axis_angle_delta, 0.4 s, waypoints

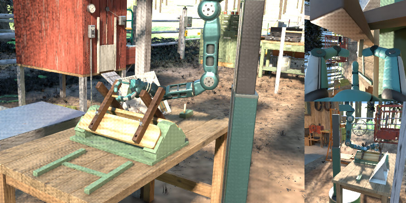R 515 85 219, 81 51 -30, -41 12 -90, 34, tips 0 -25 136, 23 13 138, -21 12 136. Base. Camera 87 1793 641, 14 -96 -25, -99 -15 4

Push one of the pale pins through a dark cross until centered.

position: 0.1 0.5 0.9; rotation: -0.11 -0.74 0.67 0.7; gripper: 2.0; thumb: 0.0 0.0 0.0; index: -0.9 -0.5 -0.4; middle: 0.1 0.0 0.0
base: 0.0 0.0 0.0
